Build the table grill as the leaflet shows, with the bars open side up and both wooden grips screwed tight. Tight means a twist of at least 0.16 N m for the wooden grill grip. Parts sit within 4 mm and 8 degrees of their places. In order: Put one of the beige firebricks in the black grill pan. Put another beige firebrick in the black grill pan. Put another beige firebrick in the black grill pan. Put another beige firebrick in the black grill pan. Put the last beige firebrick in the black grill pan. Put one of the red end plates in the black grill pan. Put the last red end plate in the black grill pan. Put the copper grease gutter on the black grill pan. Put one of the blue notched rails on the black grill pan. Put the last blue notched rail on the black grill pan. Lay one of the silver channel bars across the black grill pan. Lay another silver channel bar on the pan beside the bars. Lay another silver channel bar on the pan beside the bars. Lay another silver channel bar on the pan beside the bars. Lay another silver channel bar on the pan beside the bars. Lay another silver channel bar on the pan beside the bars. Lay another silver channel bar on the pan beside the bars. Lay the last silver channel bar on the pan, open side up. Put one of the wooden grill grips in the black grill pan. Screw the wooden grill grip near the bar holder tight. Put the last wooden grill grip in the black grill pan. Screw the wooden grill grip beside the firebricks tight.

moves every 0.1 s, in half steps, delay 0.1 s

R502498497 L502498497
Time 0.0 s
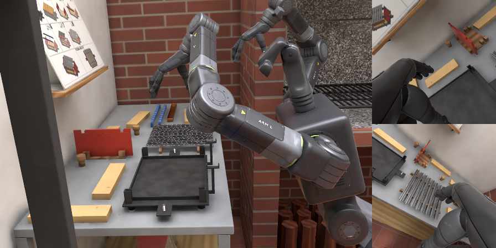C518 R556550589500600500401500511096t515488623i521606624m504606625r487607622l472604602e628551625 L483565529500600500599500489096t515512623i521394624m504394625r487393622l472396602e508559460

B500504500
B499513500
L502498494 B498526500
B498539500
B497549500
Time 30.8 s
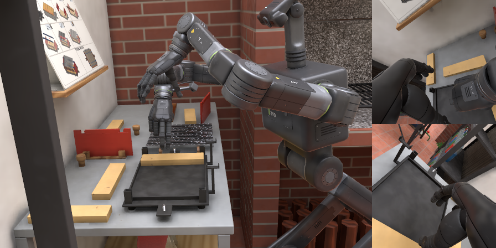C518 R475605527493600495499495400068t515505624i524588626m507589626r490540566l478539560e491565627 L474565518500600499596500529096t515512623i521394624m504394625r487393622l472396602e531547458

hold
hold
hold
hold
hold
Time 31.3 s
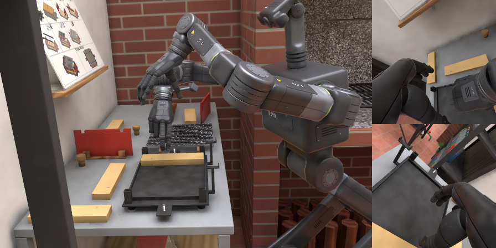C518 R475605526492600496499495400068t515505624i524588626m507589626r490540566l478539560e492565628 L475565516500600500596500529096t515512623i521394624m504394625r487393622l472396602e531547458

hold
hold
hold
hold
R496492514500508500500t500498500i500502500m499502500
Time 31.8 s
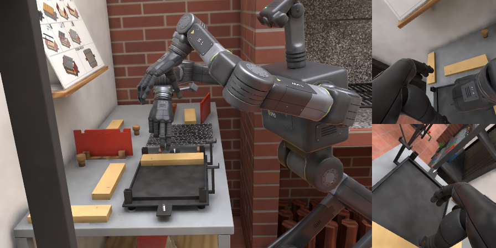C518 R475605526492600496499495400068t515505624i524588626m507589626r490540566l478539560e492565628 L474565516500600500596500529096t515512623i521394624m504394625r487393622l472396602e531547458

R488486530500516500500t500493500i500508500m499507500
R475476555501530498500t500489500i500512500m500511500
R465470575501544498500
R450468594501554498500m500505499
R440472602502556497500e539486565
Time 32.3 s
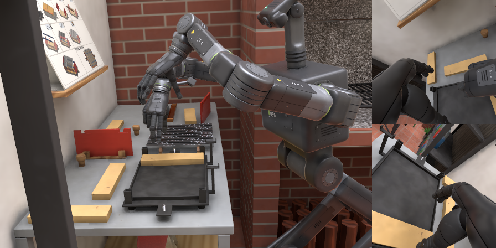C518 R468600541493600498470496405091t515494624i524601626m507600626r490540566l478539560e497562640 L475565517500600500596500529096t515512623i521394624m504394625r487393622l472396602e531547458

R428480603500558496500e538490557
R423490600501556498500e532494544
R418498600501554498500
R415500598501552498500
R414504599499554497500
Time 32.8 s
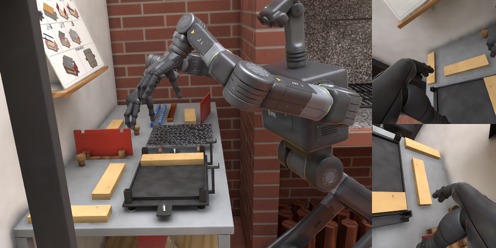C518 R448598566496600500430497429092t515493624i524601626m506600625r490540566l478539560e505562651 L474565517500600500596500529096t515512623i521394624m504394625r487393622l472396602e531547458

R414504599501554498500
R415504598501552498500e506496506
R418506597501550498500
R423512600500544500500
R430524603500536500500
